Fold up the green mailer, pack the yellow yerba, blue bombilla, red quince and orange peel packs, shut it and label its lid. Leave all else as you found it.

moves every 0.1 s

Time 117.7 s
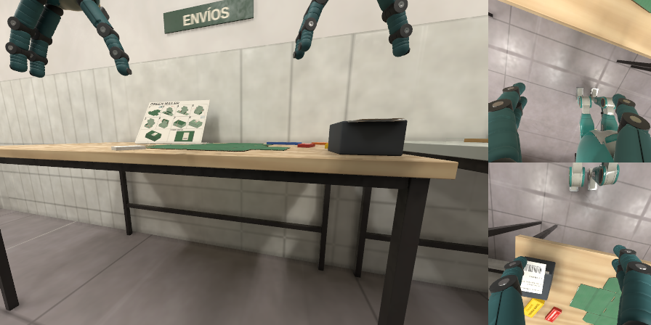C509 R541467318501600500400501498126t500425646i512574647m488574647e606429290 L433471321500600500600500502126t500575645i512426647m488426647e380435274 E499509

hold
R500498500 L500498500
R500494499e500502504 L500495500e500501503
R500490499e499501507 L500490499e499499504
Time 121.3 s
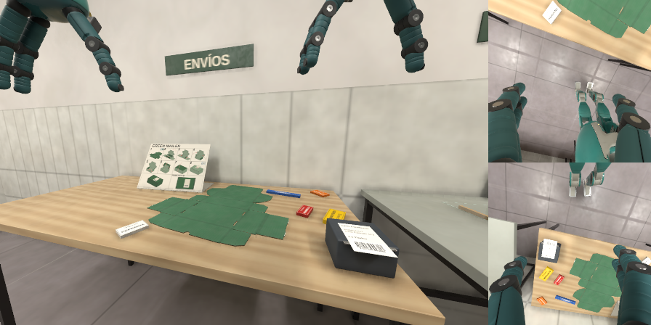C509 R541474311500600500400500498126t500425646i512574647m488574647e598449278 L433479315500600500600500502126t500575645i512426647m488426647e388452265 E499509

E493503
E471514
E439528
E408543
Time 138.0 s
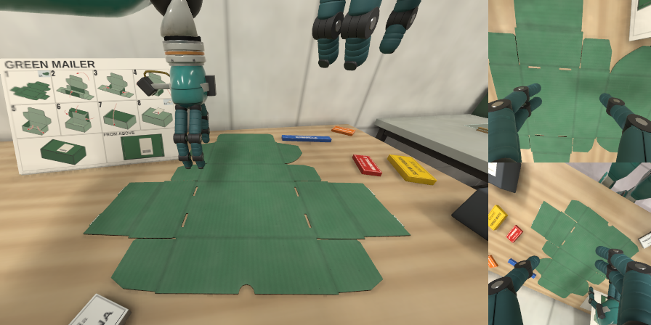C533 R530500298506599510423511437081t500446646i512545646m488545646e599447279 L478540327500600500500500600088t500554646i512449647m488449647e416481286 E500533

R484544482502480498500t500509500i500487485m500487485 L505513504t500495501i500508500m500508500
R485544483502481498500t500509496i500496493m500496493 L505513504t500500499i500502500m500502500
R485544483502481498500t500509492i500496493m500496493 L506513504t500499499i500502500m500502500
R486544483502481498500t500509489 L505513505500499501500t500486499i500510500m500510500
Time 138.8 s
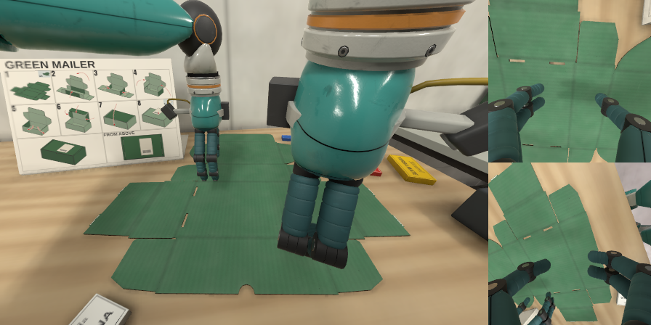C533 R517539283505598520471520406050t500465632i512532631m488532631e586470287 L482552331500600499499501600078t500548646i512453647m488453647e423487287 E500533

R491545485502482498500t500502502i500497499m500497499 L501514500
R495547490501489499500t500500501i500501500m500501500 L500515500
R498544497t500501498i500501500m500501500 L500514500
R500528500i500501500m500501500 L500508500
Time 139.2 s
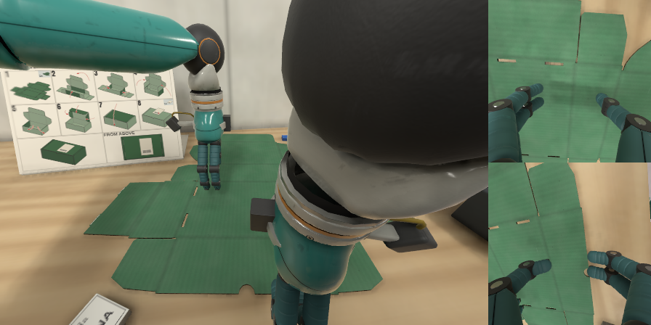C533 R514559279503597522488522403048t500466632i512532630m488532630e581483287 L483558331500600499500501600079t500549646i512453647m488453647e424490286 E500533

hold
Rt500500499 L500500500
hold
hold
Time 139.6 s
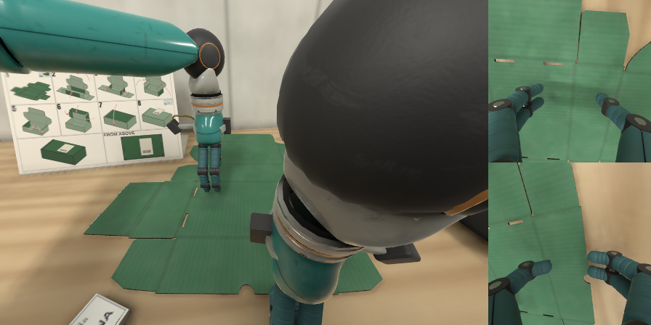C533 R515562279503597522488523403047t500467630i512532630m488532630e582485286 L483559331500600499500501600079t500549646i512453647m488453647e424491286 E500533

hold
L500501500
L500503500
L500505500
L500505500
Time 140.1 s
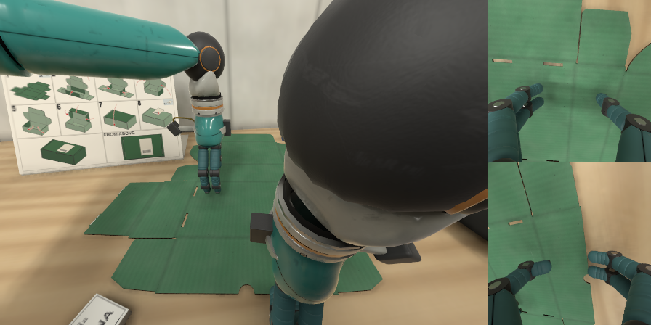C533 R515561279503597522488522403048t500467630i512532630m488532630e582485286 L483560331500600499499501600079t500549646i512453647m488453647e424491286 E500533

L500505500
L500505500
L500506500
L500506500
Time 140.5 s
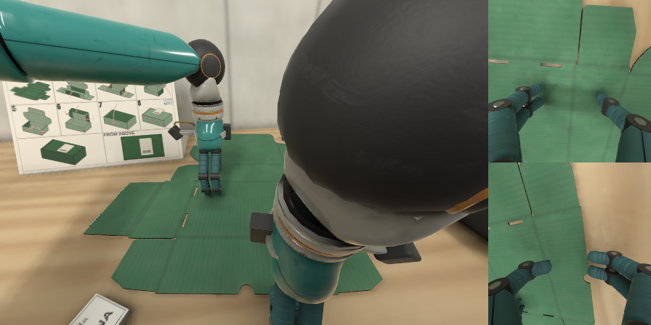C533 R515561279503597522488522403048t500467630i512532630m488532630e582485286 L483562331500600499500501600079t500549646i512453647m488453647e425493286 E500533

L500505500
L500500500
hold
hold
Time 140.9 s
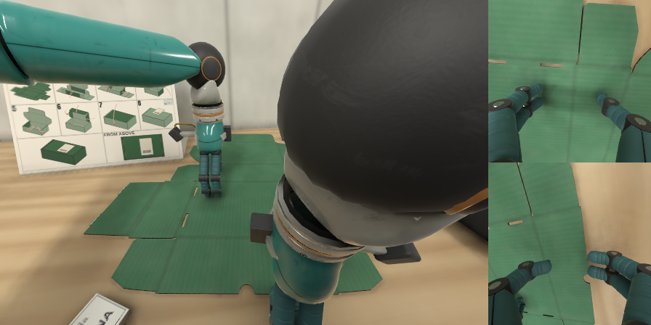C533 R515562279503597522488522403048t500467630i512532630m488532630e582485286 L483563331500600500500500600080t500549646i512453647m488452647e425493286 E500533

hold
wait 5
L500503500
L500507500
L499511499
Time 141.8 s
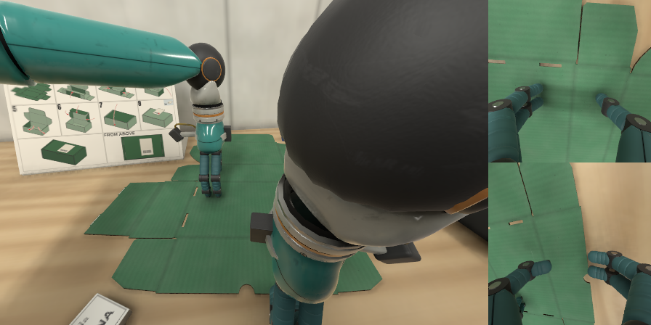C533 R515562279503597522488523403048t500467630i512532630m488532630e582485287 L483563331500600500500500600080t500549645i512452646m488452646e425493286 E500533

L499515499500500500500
L499517499
L499518498500500500500
hold
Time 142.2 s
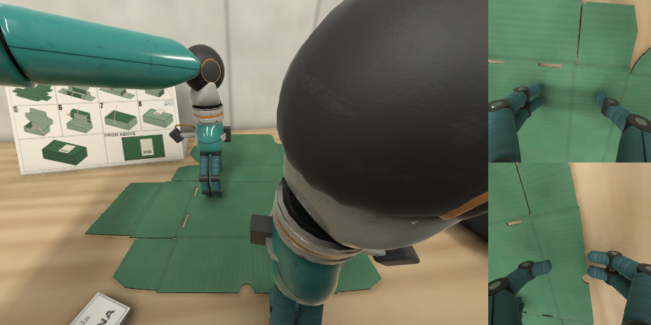C533 R515562279503597522488522403048t500467630i512532630m488532630e582485287 L483563332500600500500500600080t500548645i512451646m488451646e425493286 E500533

L499517498t500502500
hold
Li500501502m500502502
Lt500502501
hold
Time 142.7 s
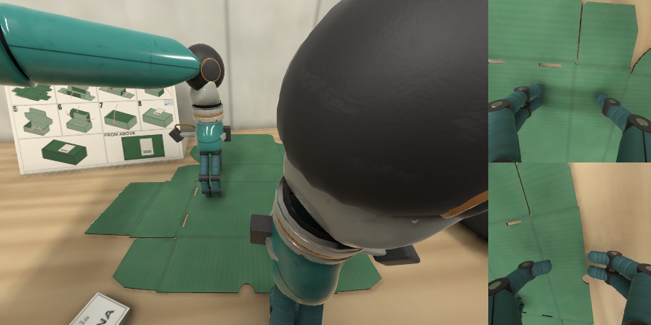C533 R515562279503597522488522403048t500467630i512532630m488532630e582485287 L483563332500600500500500600080t500549645i512452646m488451646e425493286 E500533

hold
R500500502 Lt500502501
R500503502 L499516498
R500505502
R499505502 Lt500502501m500502501
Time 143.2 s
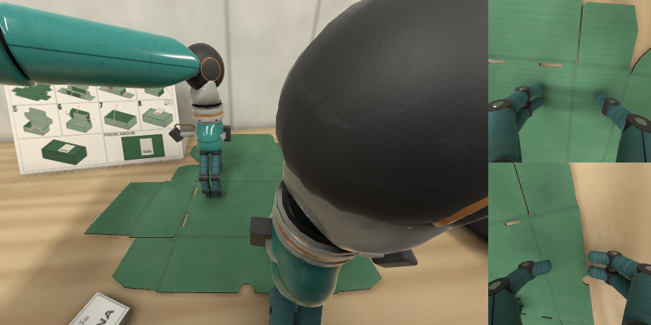C533 R515563279503597522488522403048t500467630i512532630m488532630e581486287 L483563332500600500500500600080t500549645i512452647m488452647e425493286 E500533

R499505502
R500504501
R501503501
R500503502
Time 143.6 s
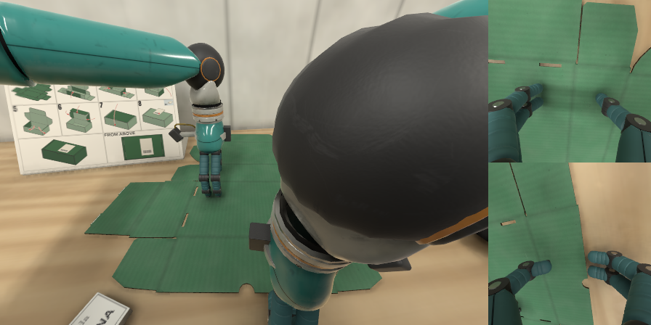C533 R514565279503597522488523403048t500467630i512532630m488532630e581487286 L483563332500600500500500600080t500549646i512452647m488452647e425493286 E500533

R500504502
R500504502
R500503502 Lt500503500
R500503502
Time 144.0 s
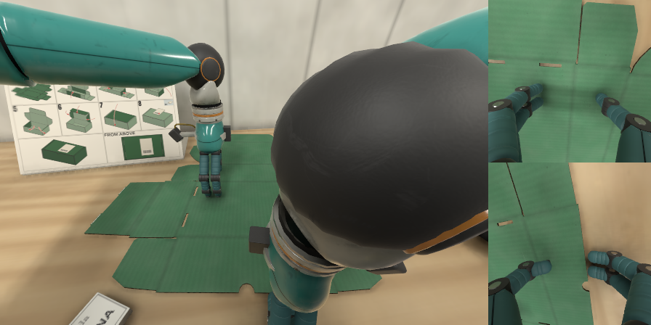C533 R514566279503597522488523403048t500467630i512532630m488532630e581488286 L483563332500600500500500600080t500549646i512452647m488452647e425493286 E500533

R500504501
R500504501
R500500502
Ri500501501m500501501
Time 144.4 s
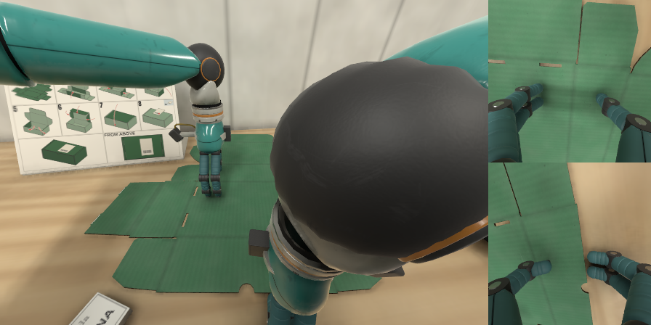C533 R514567279503597522488522403047t500467630i512531630m488531630e581488286 L483563332500600500500500600080t500549646i512452647m488452647e425493286 E500533

hold
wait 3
R500501502
R500501506 L499517499
R501501510500499500500
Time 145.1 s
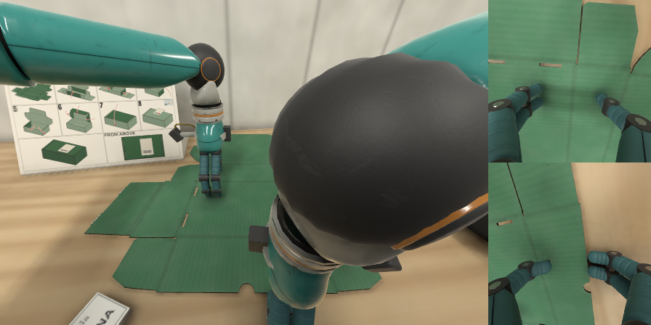C533 R514567280503597522488523403048t500467630i512532630m488533631e581488286 L483563332500600500500500600080t500549645i512452647m488452647e425493286 E500533

R501501511 Li500500501
R500501510
R500502507m500496500
R500502505
Ri500497500m500493500
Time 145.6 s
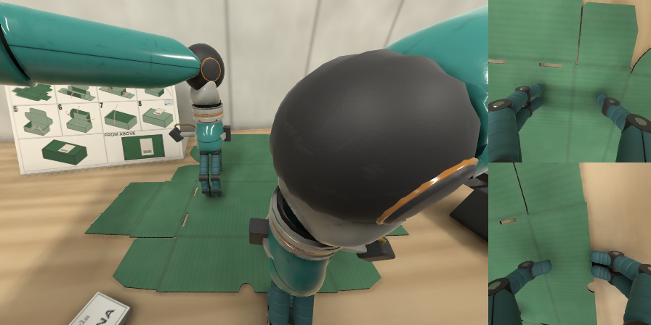C533 R514567282502598522489522403051t500467630i512534631m488537631e582487286 L483563332500600500500500600080t500549645i512452647m488452647e425493286 E500533

R500502506501501501500
R501501506502501507500i500496500m500492500 Lt500503501
R501501506503501514500m500491500
R501500506503501517500i500495500m500490499
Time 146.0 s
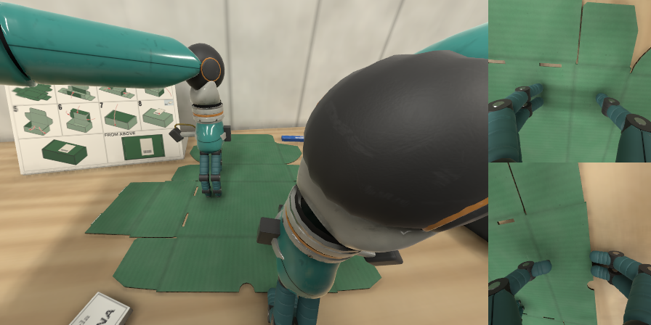C533 R515566281492597523487522403051t500467630i512534630m488536632e588488284 L483563332500600500499500600080t500549646i512452647m488452647e425493286 E500533

R501500506503501518500i500495500m500489498 L499518499
R501500507503501517500m500489497 Lt500504500i500499501
R501500507503499516500
R498501506502493510500m500495498
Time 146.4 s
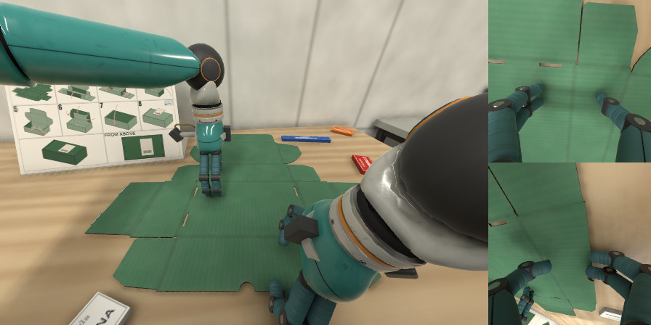C533 R515566282469592526482521404046t500467630i512534630m488527630e603489276 L483563332500600500499500600080t500549646i512452647m488452647e425493286 E500533

R496501506501487504500i500494500m500503500
R494501506500484501500i500493500m500505501
R494501506501484499500m500505501 Lt500504500
R496499506502490496500i500492500
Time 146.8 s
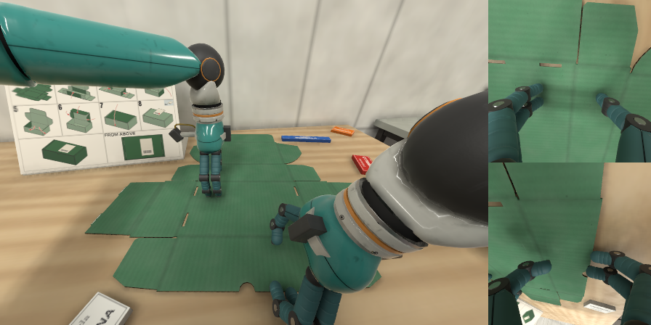C533 R513565281462591518503520402049t500467630i512535631m488530630e604484277 L483563332500600500499500600080t500549646i512452647m488452647e425493286 E500533

R497497506502496491500i500491500 Lt500504499
R497496506502499488500i500489499
R497494506502500487500i500488498
R498492506503500487500i500487497
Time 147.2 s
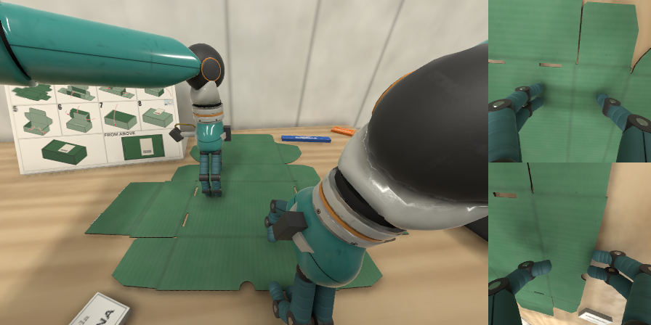C533 R512564282476595519509521403050t500467630i512537633m488532631e594480283 L483563332500600499499501600080t500550645i512452647m488452647e425493286 E500533

R499490507503500488500i500486496
R499488508502500490500i500485495 Lt500503501
R498486509501500492500 Lt500502501m500501500
R498484510501500493500i500485494 Li500498500
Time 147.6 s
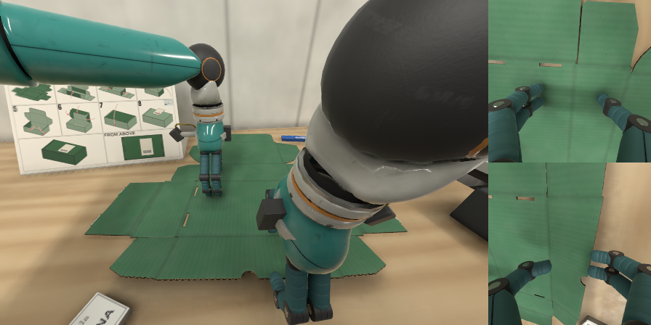C533 R513559283491597521512522403049t500467630i512535632m488532631e585475287 L483563332500600499499501600081t500551645i512452647m488452647e425493286 E500533

R498484511501500494500 L499518498t500501501
R499484512501500496500i500487494
R499486512 Li500498501m500501501
R499491509
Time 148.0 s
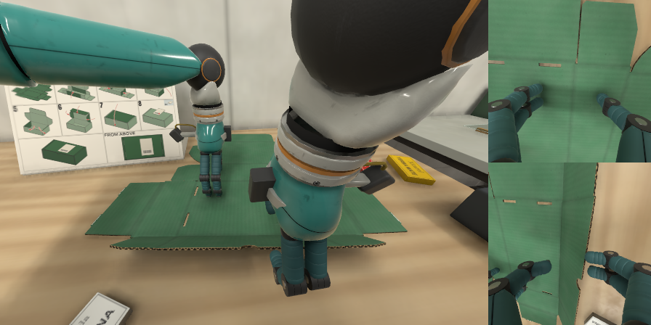C533 R512552287496597523514523404045t500467630i512527629m488532631e583469289 L483563332500600500499500600081t500550645i512452646m488452646e425493286 E500533

Ri500494497 Lt500501501
Ri500496498
Ri500497498 Li500499502m500502502
R500501500i500498499 Lt500501500
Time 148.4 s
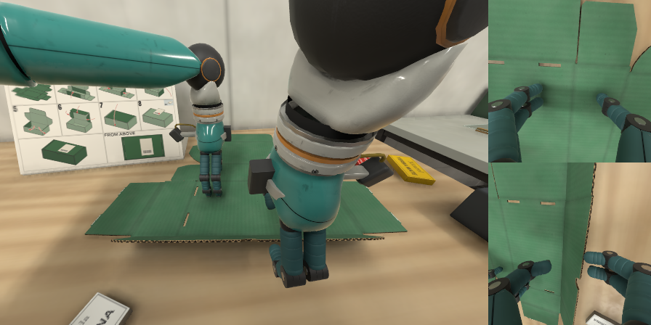C533 R512551287496597523514523404045t500467630i512527629m488532631e583469289 L483563332500600500499500600081t500550646i512452646m488452646e425493286 E500533

R501504493500504500500i500499499 L499519497
R501508485499507499500i500502500
R501512484499507499500i500506502
R502514488499506500500i500506502 Lt500500501
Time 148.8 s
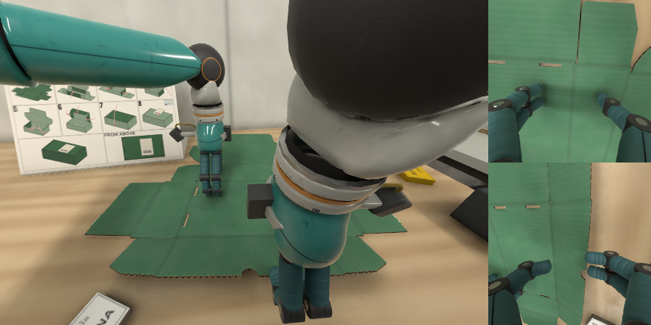C533 R513555281499597523505523403046t500467630i512529629m488532631e581472289 L483563332500600500499500600081t500550645i512452647m488452647e426493286 E500533

R502514490499505500500
R501516491500504500500 Lt500499500
R500522497 L499518497
R500526504
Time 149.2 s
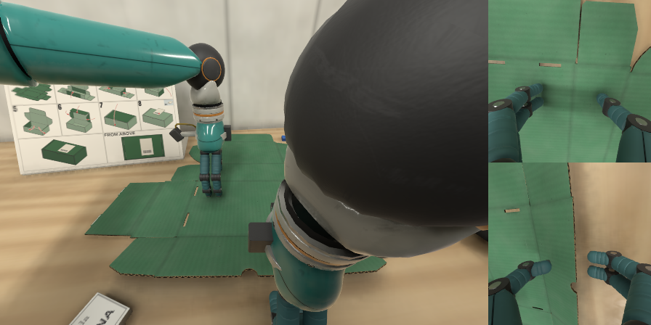C533 R513563279500597523500523403047t500467630i512531630m488532631e579479289 L483563332500600499499501600081t500550645i512452647m488452647e426493286 E500533

R500518512
R501507517 L499518497
R503500519
R505497517 Lt500499501
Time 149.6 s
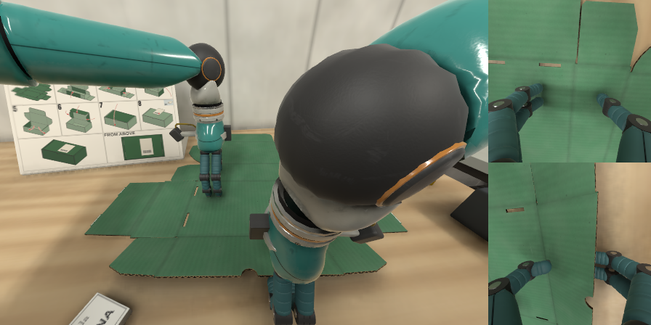C533 R514566285500597523501523403047t500467630i512531630m488532631e580480288 L483563332500600499499501600081t500550645i512452647m488452647e426493286 E500533

R504488516501500500500
R502478515503500500500 Lt500498501
R500475518505500500500
R500477523505501500500 Li500499500m500502500
